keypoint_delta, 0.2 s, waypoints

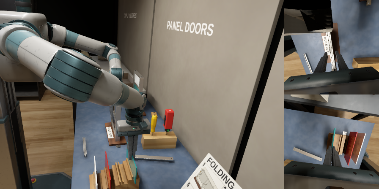R -4 543 682, 0 100 0, -96 0 -28, 3. L -119 551 1046, 2 100 -7, 96 1 28, 34. Base. Camera 676, 3 35 93, 100 -8 0

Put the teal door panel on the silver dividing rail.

R500475506495500497504500500 L500472500500500499500500499 B500500500
